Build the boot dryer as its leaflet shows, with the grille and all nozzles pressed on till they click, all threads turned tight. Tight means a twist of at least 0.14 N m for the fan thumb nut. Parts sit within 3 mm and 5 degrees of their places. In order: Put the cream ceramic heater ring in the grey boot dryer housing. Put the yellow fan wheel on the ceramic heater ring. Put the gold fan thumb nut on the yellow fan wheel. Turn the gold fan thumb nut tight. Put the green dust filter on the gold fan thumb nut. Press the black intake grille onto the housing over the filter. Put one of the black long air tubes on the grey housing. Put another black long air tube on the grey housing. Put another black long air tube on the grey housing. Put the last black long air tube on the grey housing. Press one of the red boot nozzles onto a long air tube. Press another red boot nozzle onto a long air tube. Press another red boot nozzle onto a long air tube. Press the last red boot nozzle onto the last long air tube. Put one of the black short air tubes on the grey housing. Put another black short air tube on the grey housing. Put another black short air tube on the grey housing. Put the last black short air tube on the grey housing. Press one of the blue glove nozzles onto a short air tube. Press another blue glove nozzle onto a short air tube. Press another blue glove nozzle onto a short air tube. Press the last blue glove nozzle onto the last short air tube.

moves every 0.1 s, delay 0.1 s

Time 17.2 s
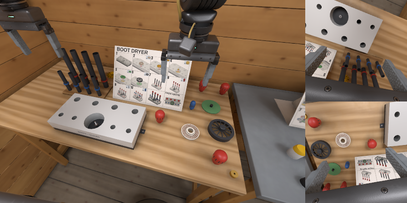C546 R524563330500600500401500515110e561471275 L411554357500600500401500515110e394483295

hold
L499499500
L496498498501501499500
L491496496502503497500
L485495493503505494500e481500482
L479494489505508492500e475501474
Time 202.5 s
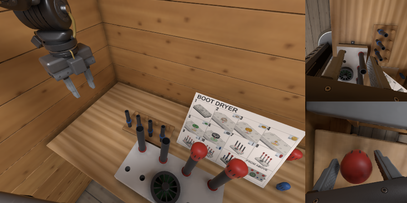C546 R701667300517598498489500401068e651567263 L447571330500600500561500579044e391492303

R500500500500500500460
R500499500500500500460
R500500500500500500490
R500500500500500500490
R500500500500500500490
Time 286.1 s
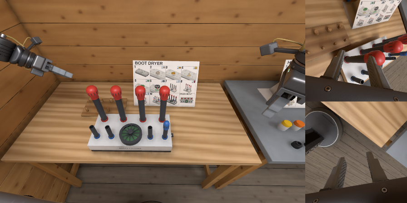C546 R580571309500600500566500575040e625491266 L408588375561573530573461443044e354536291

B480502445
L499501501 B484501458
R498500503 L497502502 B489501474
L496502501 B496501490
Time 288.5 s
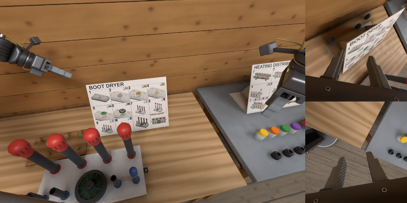C546 R580571310500600500566500575040e625491267 L408588375561573530573462443044e354536291

hold
hold
hold
hold
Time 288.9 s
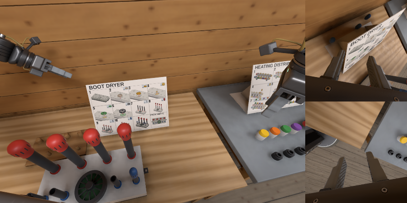C546 R580571310500600500566500575040e625491266 L408588375562573530573462443044e354536291

L501507501501503498500
L502515501502506496500
L503525501502510494500
L503531501503513492500
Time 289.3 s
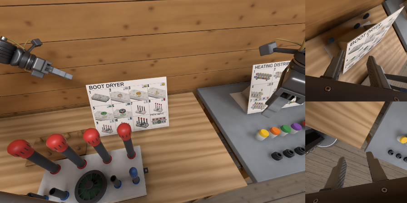C546 R580571310500600500566500575040e624491266 L408591375564571528570460440044e354537291

L503535501503515490500
L503537500503516490500
L504536500502516490500
L504536499502516490500
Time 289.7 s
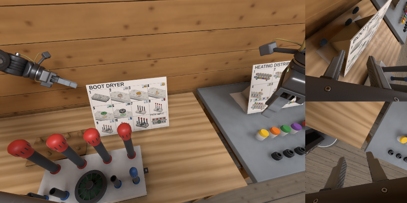C546 R580571310500600500566500575040e625491266 L410604375577562516551455426044e357543298

L503536498501516489500
L502536497501515489500
L501532497500513491500
L501526497500511493500
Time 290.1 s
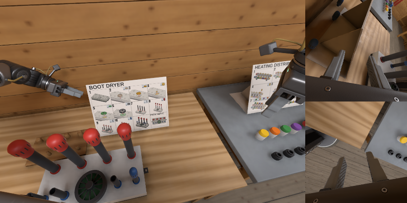C546 R580571310500600500566500575040e625491266 L411617375586551500529451418044e366554310

L501519498
L501514499500502498500
L500506499
hold
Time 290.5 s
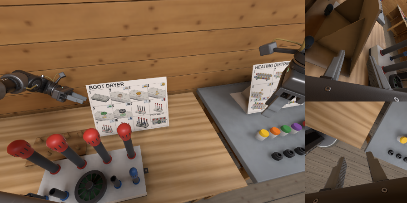C546 R580571310500600500566500575040e625491266 L411628374590543489514449415044e372563316

hold
hold
hold
hold
L511504494
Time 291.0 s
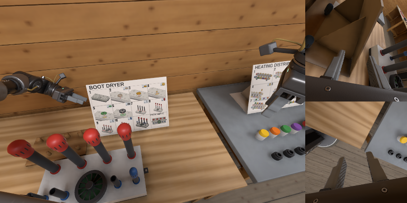C546 R580571310500600500566500575040e625491266 L411628374590543489514449415044e373563316

L521509488
L528513488
L529513492
L526512496
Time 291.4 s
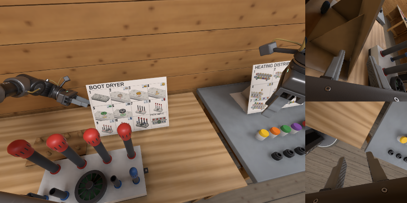C546 R580571310500600500566500575040e625491266 L418631371590543489514449415044e370564314

L520509498
L513506499
L507504499
hold
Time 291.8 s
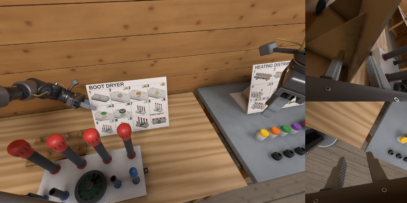C546 R580571310500600500566500575040e624491266 L426635369590543489514449415044e371566314

hold
hold
L500500500500500500460
L500500500500500500460
L500500500500500500460
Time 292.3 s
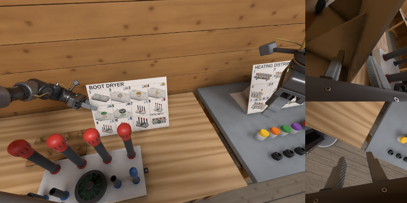C546 R580571310500600500566500575040e625491266 L427636369590543489514449415044e371566314

L500500500500500500466
hold
hold
hold
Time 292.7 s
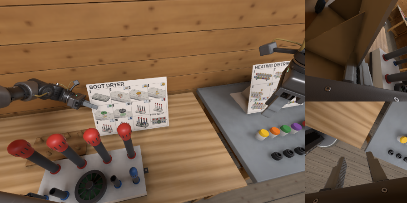C546 R580571310500600500566500575040e625491266 L427636369590543489514449415003e371566314

hold
hold
hold
hold
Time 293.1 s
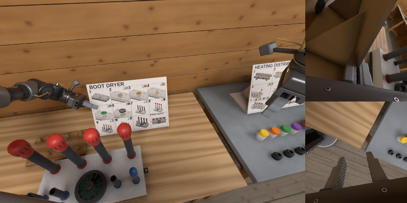C546 R580571310500600500566500575040e625491266 L427636369590543489514450415002e371566314

hold
L500500497
L500500493
L500500488
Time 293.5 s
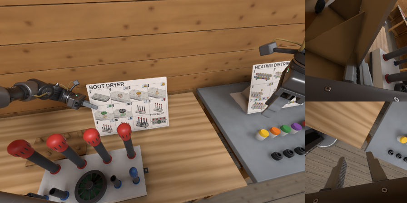C546 R580571310500600500566500575040e625491266 L427636369590543490514450415002e370566313

L500500484499500500500
L500500481
L500500478
L500500478499500500500
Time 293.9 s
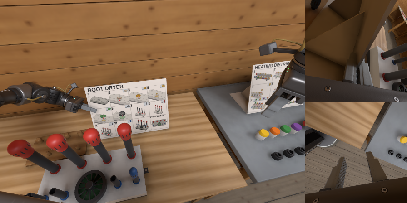C546 R580571310500600500566500575040e625491266 L427636362590543491515450415002e366565309

L500500479
L500500481
L500500483
L501500487
